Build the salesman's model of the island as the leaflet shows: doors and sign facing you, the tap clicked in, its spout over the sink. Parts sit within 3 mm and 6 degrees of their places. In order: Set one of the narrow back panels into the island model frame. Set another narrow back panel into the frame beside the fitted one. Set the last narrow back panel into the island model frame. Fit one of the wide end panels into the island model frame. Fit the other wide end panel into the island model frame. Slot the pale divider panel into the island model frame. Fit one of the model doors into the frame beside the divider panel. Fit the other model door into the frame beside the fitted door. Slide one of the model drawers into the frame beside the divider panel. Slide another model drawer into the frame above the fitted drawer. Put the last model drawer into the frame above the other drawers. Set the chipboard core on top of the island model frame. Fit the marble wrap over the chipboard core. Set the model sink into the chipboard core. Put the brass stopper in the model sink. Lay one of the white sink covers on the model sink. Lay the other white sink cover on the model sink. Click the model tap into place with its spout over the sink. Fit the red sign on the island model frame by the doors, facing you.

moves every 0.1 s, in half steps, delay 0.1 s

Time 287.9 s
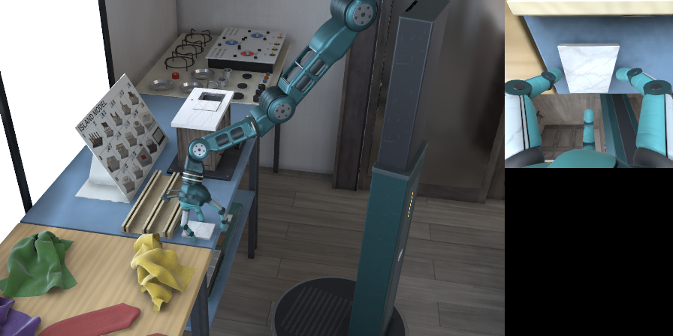C533 R466776594527596495563486576091t500447652i547527652m453527653e518691631

Ri498499500m510494500
Rt500498500i501501500m511494500
Rm511494500
Rm511494500
Rm511494500
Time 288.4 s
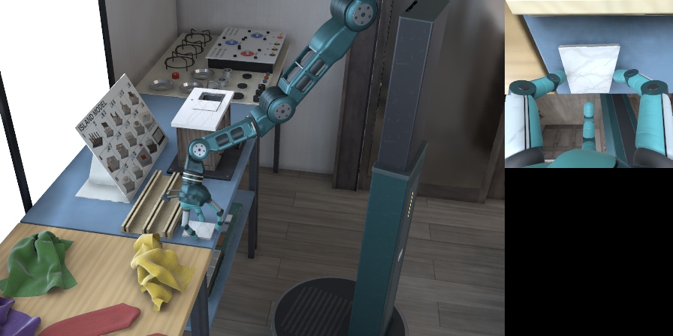C533 R466776594527596495563486576073t500451653i544525652m469518653e518691631

Rt500512498i487492498m510494495
Rt500523495i473485493m519489489
Rt500530492i464479487m525486483
Rt500525493i468482489m517490489
Rt500526493i468482488m510494495
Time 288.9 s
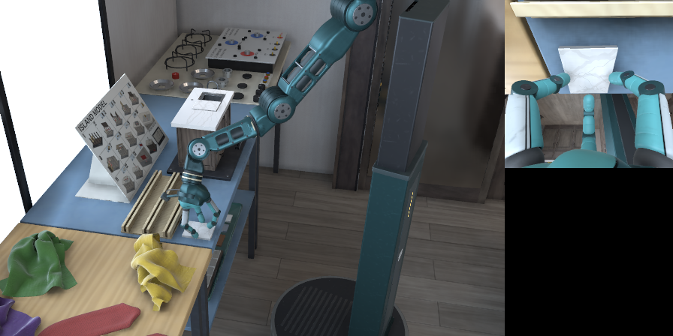C533 R465776594527596495563486576046t500458651i538522651m492505643e518691631

Rt500527492i467481487m502499501
Rt500528491i466480486m501499501
hold
R501502501499498499500
R503490506
R503474514
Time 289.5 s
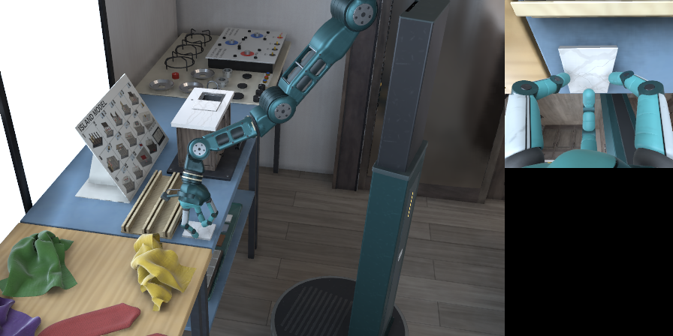C533 R465776594527596495563486576041t500458652i538522652m501499639e518691631

R500458531
R501448550
R503438565
R502430576
R501426581
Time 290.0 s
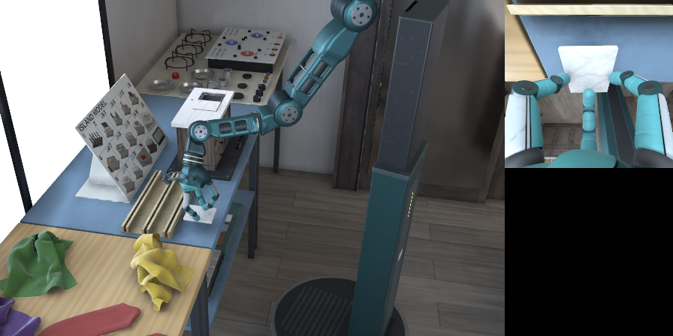C533 R466764604527596494563487577041t500459652i538522652m501499639e525698638

R500424579501500499500
R500426579
R500426579
R500424579
R500424579
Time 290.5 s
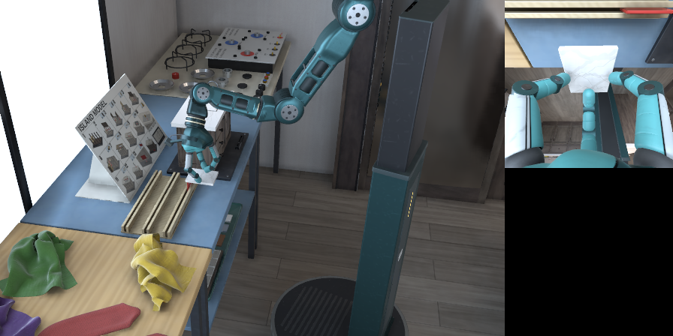C533 R466744626527596495563487577041t500459652i538522652m501499639e526700647

R500424579
R500426579
R500430579500504500500
R501436575500508500500
R500450565501520499500
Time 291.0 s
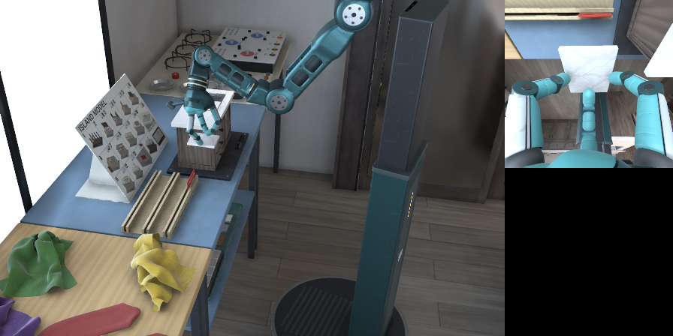C533 R466724648526596494564487576041t500459652i538522652m501499639e521696656

R500464559501532499500
R501474569501536499500
R501480583500532500500
R501492598500520500500
R502506605
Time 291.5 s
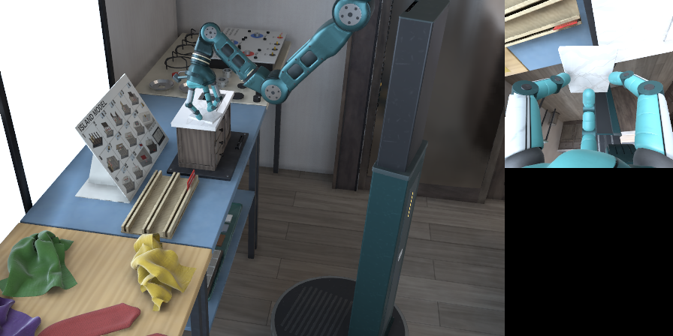C533 R466714670524596487582487555041t500459652i538522652m501499639e519692670

R502514607500494500500
R501518606501486501500
R500518605501480501500
R500520605503476500500
R501518600503470500500
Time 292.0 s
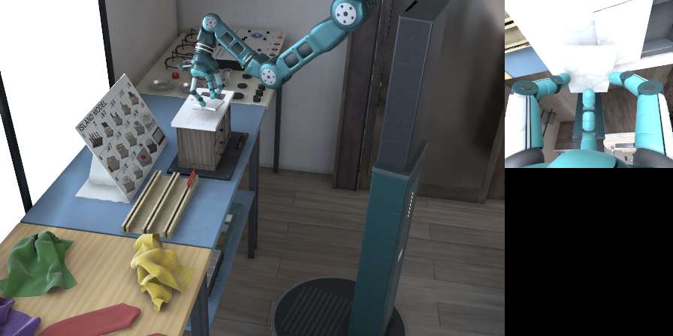C533 R466718696525596489578487561041t500459652i538522652m501499639e517686682

R501518598501468501500
R501516592501478501500
R501516583501490501500
R501512564
R501508544500498500500
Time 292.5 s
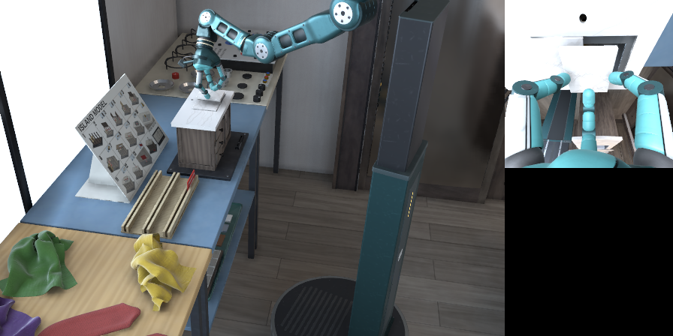C533 R466723722527596495564487576041t500459652i538522652m501499639e513670697

R500504523
hold
hold
hold
hold
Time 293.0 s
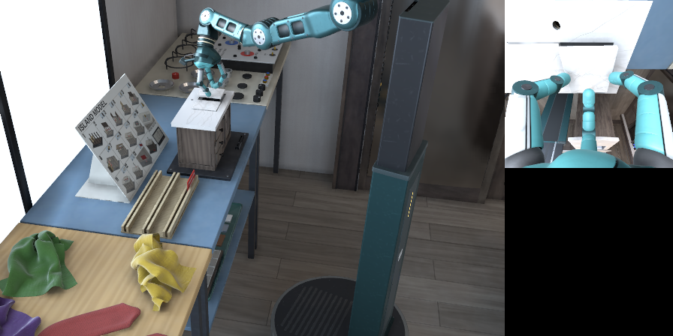C533 R466724728527596495563487576041t500459652i538522652m501499639e512663701

hold
hold
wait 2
R500502497503500497500
R500506497503502494500
R500510497503502494500
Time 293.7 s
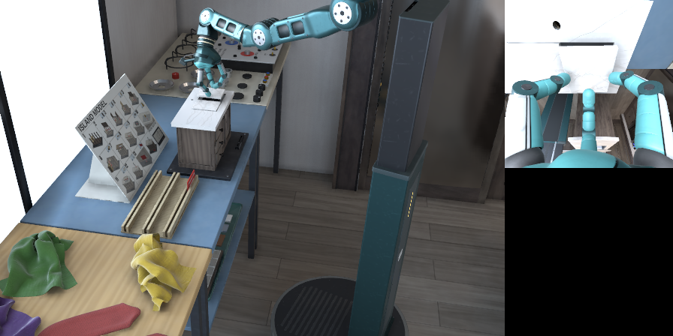C533 R467724728528596496563485576041t500459652i538522652m501499639e511662700

R501510499
R500508497
R500504497
R500504497
R500506500
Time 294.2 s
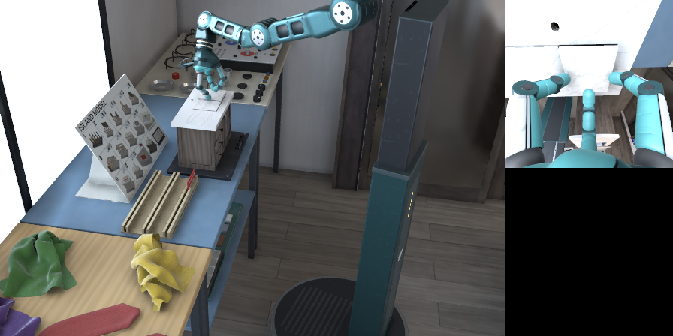C533 R467726727530595497563483576041t500459652i538522652m501499639e511663700

R500506500
R501506501
hold
hold
hold
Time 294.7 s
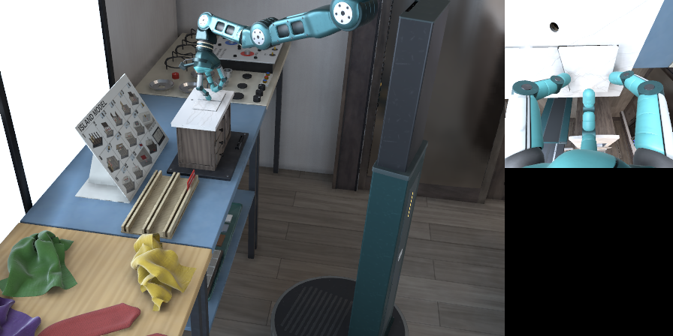C533 R467727728529596496563483576041t500459651i538522652m501499639e511662700

R500496500
R500486500
R499480499
R500482497
R501490499
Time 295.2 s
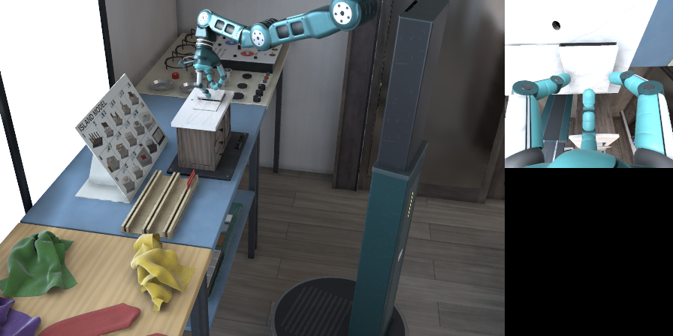C533 R466724727530595497563483576041t500459651i538522652m501499639e511663700

hold
hold
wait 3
R500498500
hold
hold
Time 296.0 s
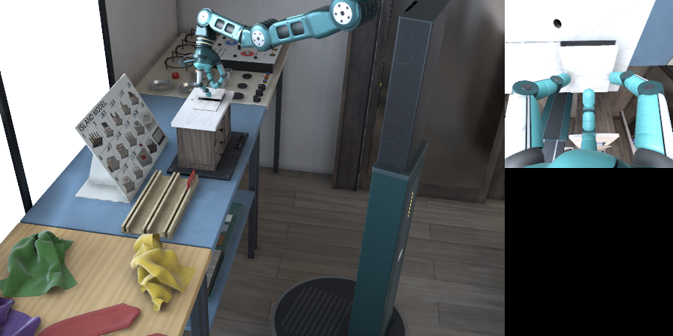C533 R467723727530595497563483576041t500459651i538522652m501499639e511663700

R500504500
R500510503499500501500
R500512503
R501510501499502499500
R499506499
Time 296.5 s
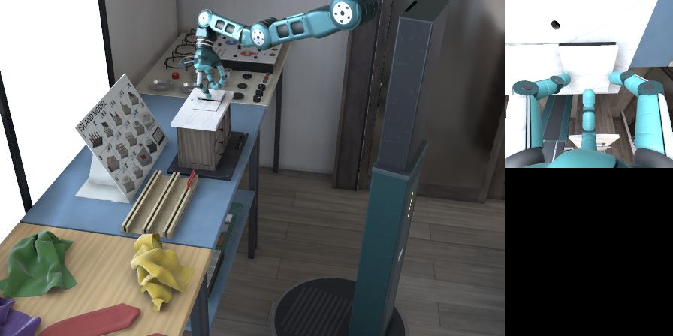C533 R467725728529596496563484576041t500459651i538522652m501499639e511662700

R499502496500500500500
R500504497
R501508499
R501506501
R500504503
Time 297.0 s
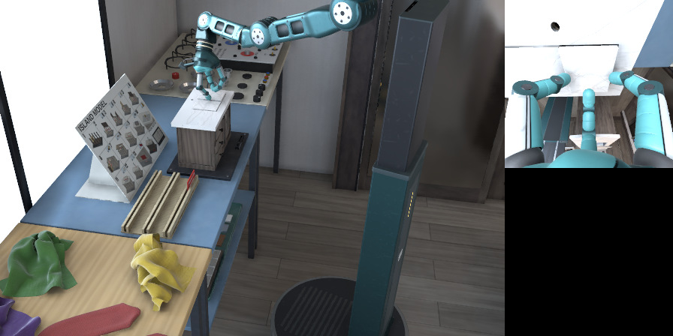C533 R467727727530595495564484575041t500459651i538522652m501499639e510662700

hold
hold
hold
R500494500
R500484500
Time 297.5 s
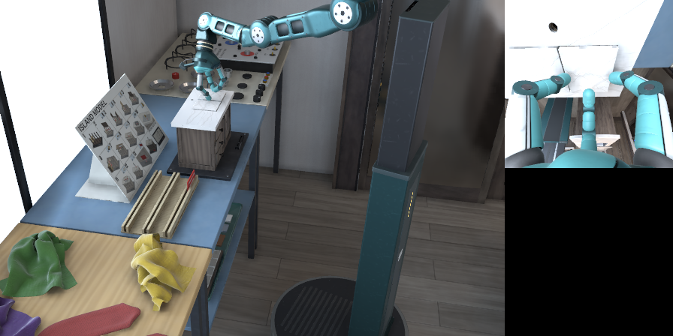C533 R467727728530595495564484575041t500459651i538522652m501499639e510661701

R500480500
R501482499
hold
R500496500
hold
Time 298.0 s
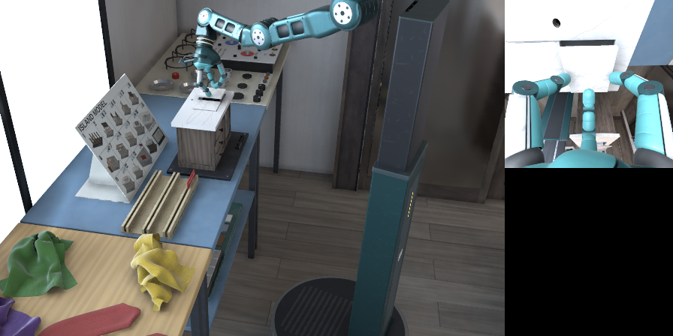C533 R467723728530595495564484575041t500459651i538522652m501499639e511663700

hold
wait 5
R500504500
R500510500
R500512500
R499512501
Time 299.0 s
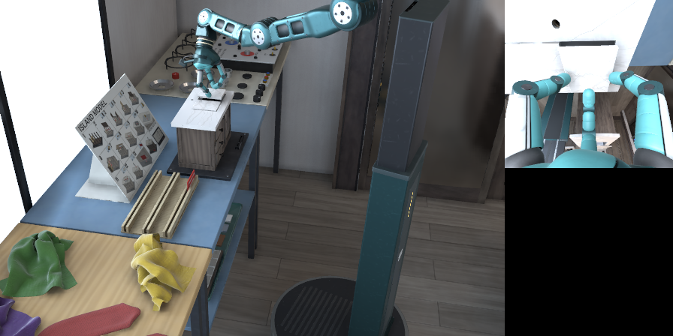C533 R467724728530595495564484575041t500459651i538522652m501499639e511662700

R499508499
hold
R500504497
R500506497
R500506500
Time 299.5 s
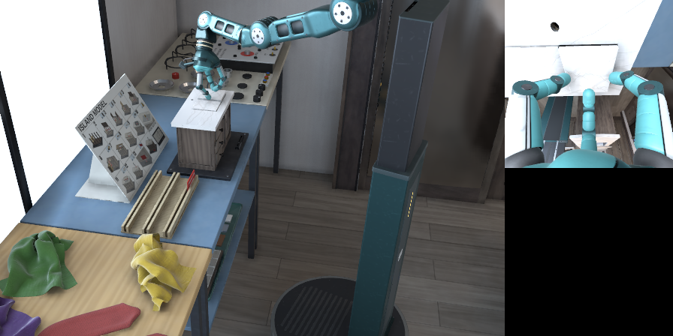C533 R467726727530595495564484575041t500459651i538522652m501499639e510662700

R500504503
hold
R500504500
hold
R500502500500500500500
Rt500526492
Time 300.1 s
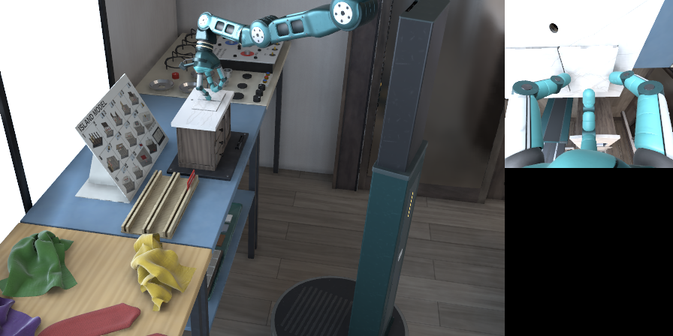C533 R467727728529595495564484575041t500459651i538522652m501499639e510661701

Rt500517496i475485492m489506507
Rt500499500i494496499m468518513
R500500500t500487501i508505500m454526512
R499498499t500485501i511506500m461523507
R499496499t500483501i512507500
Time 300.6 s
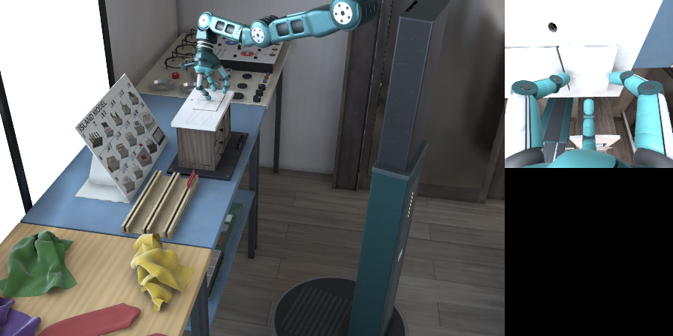C533 R467727728529595495564484575076t500455652i543525652m462522653e510661701

R499496496t500484501i506503500
R500498497t500489500i501501500
hold
R500500500t500497499
Rt500500499
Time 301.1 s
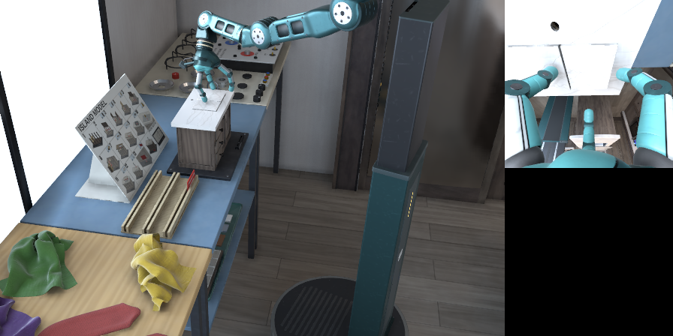C533 R467726728529595495564484575098t500439652i548528652m452528652e511662701

R500498500t500502500
R506490503500502500500t500505501
R516482507501506501500t500505501i498499500m502499500
R535478516501512504500t500509500i493496500m507496500
R552480521503516506500t500512500i490494500m510494500
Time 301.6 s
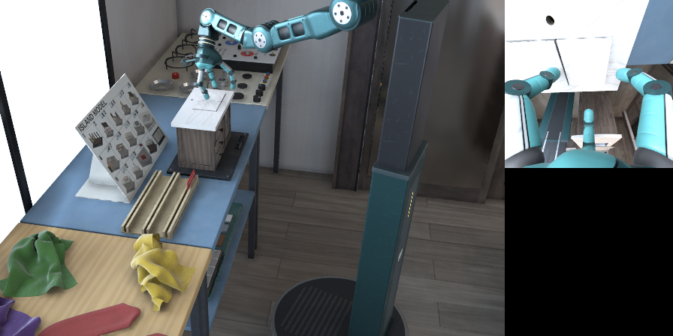C533 R469723729528596495566484573094t500443653i547527652m453527652e512665700

R562484526504524504500t500511500i490494500m510494500
R564490527503530506500t500512500i490494500m510494500
R562500529503530506500t500512500i490494500m510494500
R565510529503528506500t500512500i490494500m511494500
R568526529506522506500t500512500i489494500m511494500
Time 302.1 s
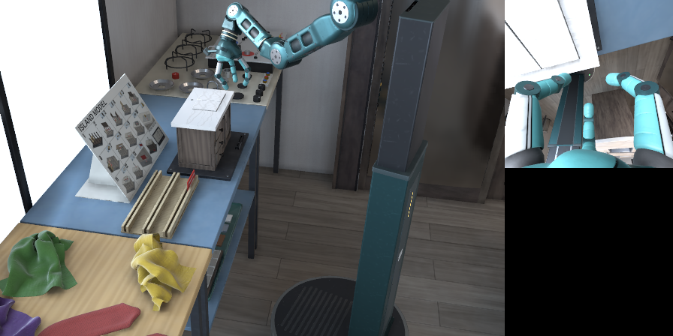C533 R485721736521597492583487555059t500462653i533519653m468518653e526679701

R569542530506514506500t500503499i496498499m504498499
R566558530504518507500t500512496i485492494m514492494
R561570527504524507500t500504500i497498500m502499500
R558574524506526509500t500506499i492496498m508495498
R552570521506524509500t500513495i484491492m517490492
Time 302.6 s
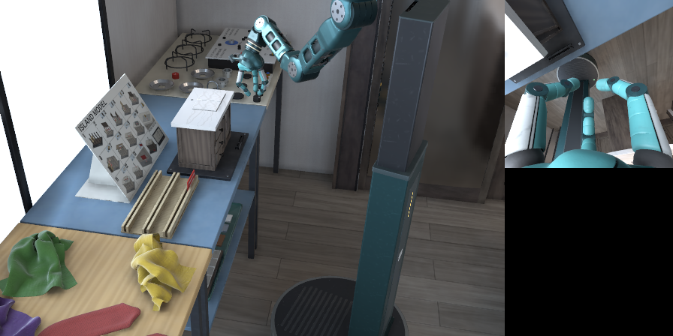C533 R503736744513599492593491536031t500475651i520512650m480512650e541690699

R541554519504518504500t500501500i499500500m501500500
R528538511503512503500t500496503i507504504m492505504
R514520506i512507506
R504506501500502500500t500496502m493504503
hold
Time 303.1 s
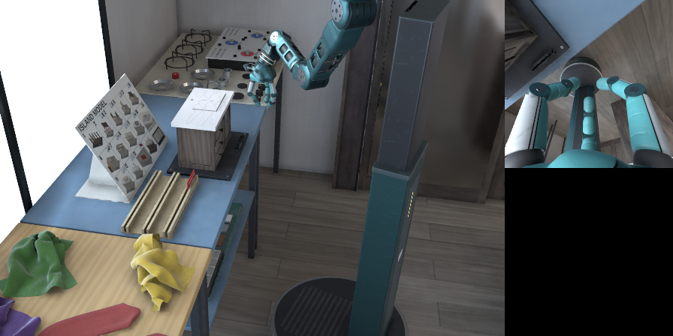C533 R511746747508599493597494524033t500475653i521512652m479512652e550695695

hold
hold
B505500500
B514500500
B524500500
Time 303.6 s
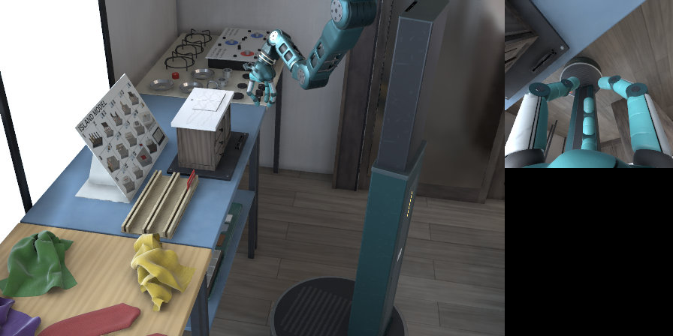C533 R510746748508600494597494524035t500474653i523513652m478513653e547695696

B533500500
B542500500
B549500500
B555500500
B560500500
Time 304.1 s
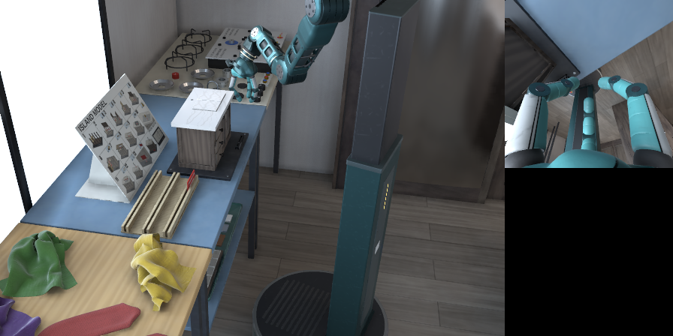C533 R491746758508599493597494524035t500474653i523513652m478513653e532695704

B565500499
B568500499
B569500499
B568500499
B566500499
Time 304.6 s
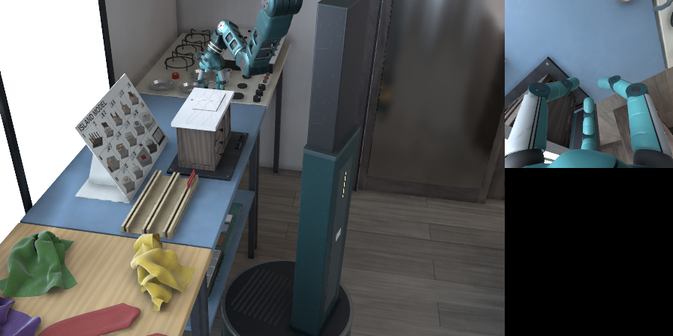C533 R459746775508599493597494524035t500474653i523513652m478513653e500695721

B562500499
B558500499
B552500499
B545500499
B537500499
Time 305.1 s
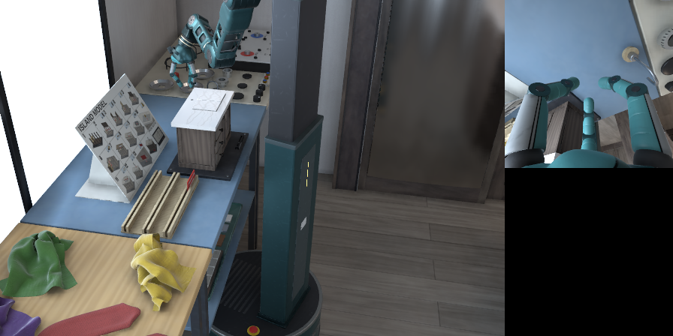C533 R431746790508599493597494523035t500474653i523513652m478513653e471695736

B528500499
B519500500
B509500500
hold
hold
